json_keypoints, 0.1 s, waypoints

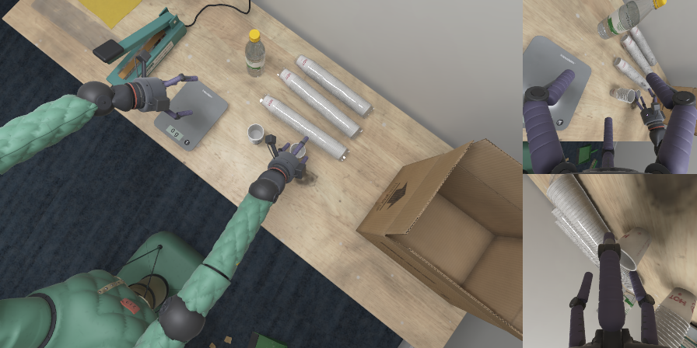R 933 -167 68, 79 1 -61, -61 -1 -79, 71. L 834 173 206, 69 -31 -66, 60 -26 75, 102. Camera 696 -194 1006, 10 7 -99, 62 -79 0
{"right": {"points": [837.7, -168.6, 141.2, 960.6, -166.6, 104.3, 905.6, -167.5, 32.3]}, "left": {"points": [751.0, 209.6, 285.1, 870.2, 156.5, 252.2, 796.8, 188.7, 160.3]}}

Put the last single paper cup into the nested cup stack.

{"right": {"points": [839.7, -168.5, 139.7, 962.7, -166.4, 103.5, 908.1, -167.7, 31.2]}, "left": {"points": [750.7, 208.7, 285.2, 870.1, 156.1, 252.1, 796.6, 188.3, 160.4]}}
